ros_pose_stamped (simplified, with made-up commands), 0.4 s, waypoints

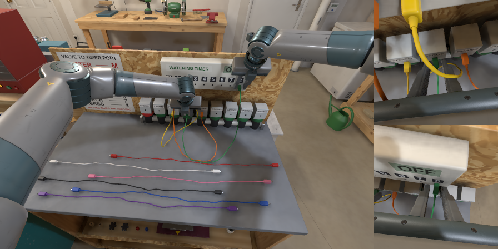R 807 -185 270, 50 0 -87, -1 -100 0, 30. L 782 49 118, 50 0 -87, -1 -100 0, 30. Base. Head 4 44. Camera 140 5 670, 71 5 -70, 7 -100 0
right_pose: {position: {x: 0.8075, y: -0.1852, z: 0.2699}, orientation: {x: 0.966, y: -0.003, z: 0.259, w: 0.001}}
right_gripper: {position: 0.0296}
left_pose: {position: {x: 0.7817, y: 0.0487, z: 0.1183}, orientation: {x: 0.966, y: -0.003, z: 0.260, w: 0.001}}
left_gripper: {position: 0.0304}
base: {forward: 0.0000, left: 0.0000, turn_left: 0.000}
head: {pan: 0.069, tilt: 0.769}

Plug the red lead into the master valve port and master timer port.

right_pose: {position: {x: 0.7142, y: -0.1951, z: 0.2750}, orientation: {x: 0.958, y: -0.129, z: 0.255, w: 0.034}}
left_pose: {position: {x: 0.6774, y: 0.0566, z: 0.1561}, orientation: {x: 0.958, y: 0.124, z: 0.255, w: -0.036}}
base: {forward: -0.0004, left: 0.0000, turn_left: 0.000}
head: {pan: 0.068, tilt: 0.769}
